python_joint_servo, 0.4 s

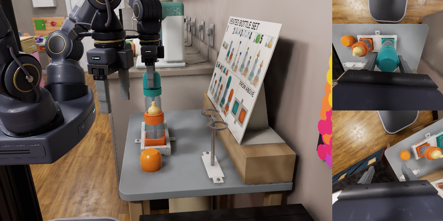R joints -61 -3 -63 121 -26 62 30, 326 -283 233, 0 0 -100, 34 94 0, 78. L joints -8 35 32 105 -38 63 59, 391 25 193, 0 -1 -100, 3 100 -1, 59. Torso joints 538. Base. Camera 440 -873 432, 0 93 -36, 100 -1 -3
right.servo_j([-1.062, -0.048, -1.103, 2.105, -0.446, 1.085, 0.523])
right.gripper.move(0.078)
left.servo_j([-0.143, 0.618, 0.554, 1.839, -0.665, 1.096, 1.024])
left.gripper.move(0.059)
torso.move(0.538)
base.move(0.000, 0.000, 0.000)

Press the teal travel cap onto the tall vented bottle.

left.servo_j([-0.142, 0.628, 0.547, 1.843, -0.673, 1.084, 1.026])
left.gripper.move(0.049)
